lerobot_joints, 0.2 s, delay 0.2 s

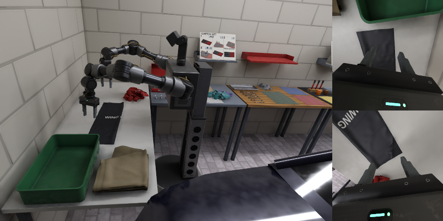R joints 111 27 -120 73 -73 27 -110, 625 -294 992, 0 8 -100, 91 -42 -3, 70. L joints 111 13 -124 67 -74 25 31, 649 227 992, 5 8 -99, 94 -35 2, 60. Torso joints 709. Base. Camera 334 1353 1626, -13 -88 -46, -99 11 7
{"right_j1.pos": 111.5, "right_j2.pos": 27.1, "right_j3.pos": -120.3, "right_j4.pos": 72.8, "right_j5.pos": -72.7, "right_j6.pos": 27.1, "right_j7.pos": -109.8, "right_grip.pos": 64, "left_j1.pos": 111.4, "left_j2.pos": 13.0, "left_j3.pos": -123.8, "left_j4.pos": 67.1, "left_j5.pos": -73.5, "left_j6.pos": 24.8, "left_j7.pos": 31.3, "left_grip.pos": 55, "t1.pos": 708.8, "forward.pos": 0.0, "left.pos": 0.0, "turn_left.pos": 0.0}

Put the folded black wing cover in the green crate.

{"right_j1.pos": 115.3, "right_j2.pos": 26.4, "right_j3.pos": -116.3, "right_j4.pos": 78.1, "right_j5.pos": -71.4, "right_j6.pos": 25.0, "right_j7.pos": -86.7, "right_grip.pos": 64, "left_j1.pos": 118.3, "left_j2.pos": 12.0, "left_j3.pos": -122.7, "left_j4.pos": 78.4, "left_j5.pos": -73.8, "left_j6.pos": 23.9, "left_j7.pos": 28.7, "left_grip.pos": 55, "t1.pos": 708.7, "forward.pos": 0.1, "left.pos": 0.0, "turn_left.pos": 0.0}
